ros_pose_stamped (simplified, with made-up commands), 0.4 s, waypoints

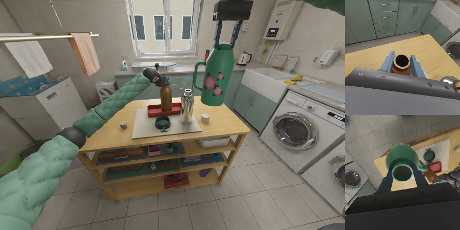R 638 -284 533, 0 0 -100, 9 100 0, 51. L 985 -82 268, 72 -48 -50, -55 -83 0, 41. Base. Head -8 35. Camera 152 -15 571, 81 -11 -58, -14 -99 0
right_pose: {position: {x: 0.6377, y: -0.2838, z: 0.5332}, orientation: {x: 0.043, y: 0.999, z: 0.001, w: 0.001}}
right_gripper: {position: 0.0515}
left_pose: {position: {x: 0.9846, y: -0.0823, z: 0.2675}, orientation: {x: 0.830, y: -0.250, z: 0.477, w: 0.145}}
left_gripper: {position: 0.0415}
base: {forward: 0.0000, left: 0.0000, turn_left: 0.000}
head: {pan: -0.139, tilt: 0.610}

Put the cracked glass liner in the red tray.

right_pose: {position: {x: 0.6376, y: -0.2839, z: 0.5337}, orientation: {x: 0.043, y: 0.999, z: 0.001, w: 0.001}}
right_gripper: {position: 0.0417}
left_pose: {position: {x: 0.9847, y: -0.0824, z: 0.2668}, orientation: {x: 0.829, y: -0.250, z: 0.478, w: 0.145}}
left_gripper: {position: 0.0604}
